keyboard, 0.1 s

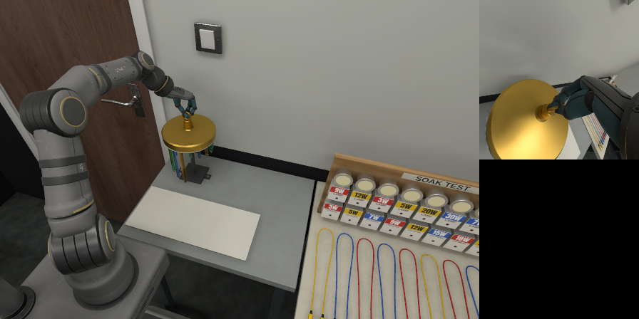R -168 565 803, 1 100 1, 97 -1 26, 0, tips 4 40 102, 18 38 102, 8 46 106. Base. Camera 847, 1 69 72, 100 -1 0

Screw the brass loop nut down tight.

> w1 e6
